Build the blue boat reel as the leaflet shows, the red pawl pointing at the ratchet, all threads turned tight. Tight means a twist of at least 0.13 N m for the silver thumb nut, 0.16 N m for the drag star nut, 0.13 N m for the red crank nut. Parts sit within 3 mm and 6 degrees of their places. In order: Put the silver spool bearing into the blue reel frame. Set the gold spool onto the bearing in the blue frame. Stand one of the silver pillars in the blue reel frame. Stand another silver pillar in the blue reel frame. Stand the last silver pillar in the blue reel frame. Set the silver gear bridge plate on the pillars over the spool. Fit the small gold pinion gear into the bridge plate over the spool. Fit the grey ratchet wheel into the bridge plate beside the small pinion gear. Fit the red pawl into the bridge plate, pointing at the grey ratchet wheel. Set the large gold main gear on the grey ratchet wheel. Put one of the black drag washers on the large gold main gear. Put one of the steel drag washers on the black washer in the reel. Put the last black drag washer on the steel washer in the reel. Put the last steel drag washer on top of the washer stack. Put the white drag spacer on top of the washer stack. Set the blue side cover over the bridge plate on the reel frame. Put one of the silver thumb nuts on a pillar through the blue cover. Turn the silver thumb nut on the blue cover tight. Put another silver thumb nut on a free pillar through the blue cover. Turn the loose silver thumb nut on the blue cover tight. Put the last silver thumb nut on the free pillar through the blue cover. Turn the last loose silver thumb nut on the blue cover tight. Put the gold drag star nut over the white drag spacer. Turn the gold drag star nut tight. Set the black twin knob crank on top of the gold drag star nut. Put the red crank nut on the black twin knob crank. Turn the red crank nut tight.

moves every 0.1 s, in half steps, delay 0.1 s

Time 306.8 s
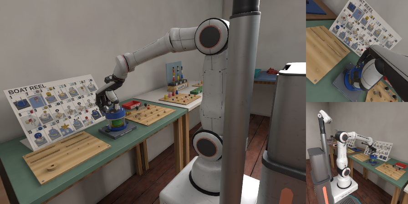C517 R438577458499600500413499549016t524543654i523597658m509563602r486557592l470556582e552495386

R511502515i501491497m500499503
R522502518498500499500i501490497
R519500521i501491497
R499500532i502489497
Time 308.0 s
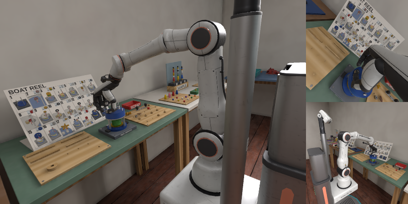C517 R431578460500600499413501549015t524539656i525589656m509562605r486557594l469556584e546495390

R529498472t503508497
R545498484t500502499
R540498502t498498500
R518498520
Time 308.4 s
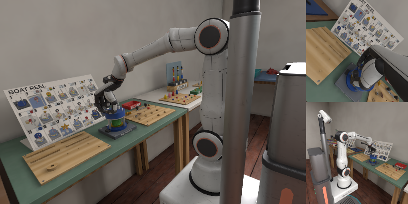C517 R437577456499600499413500549010t526546654i525592657m509562605r486557594l469556584e552495386

R514502531
R526500532
R523500528i500494499
R501500531i501492498
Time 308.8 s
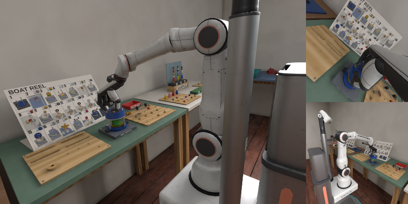C517 R440577462500600499413500549013t525544654i524593658m509562605r486557594l469556584e551495387

R476500530i501493498
R460500518i500498499
R464500498i500501500
R485498479
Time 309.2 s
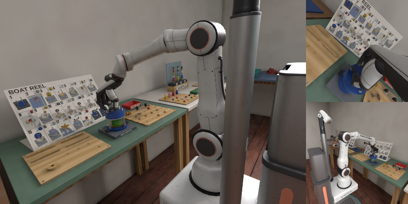C517 R434578466501600498413501549012t522542655i525588656m509562605r486557594l469556584e545495392

R491498469
R481498470t506503499
R481500472
R501498468t506509498
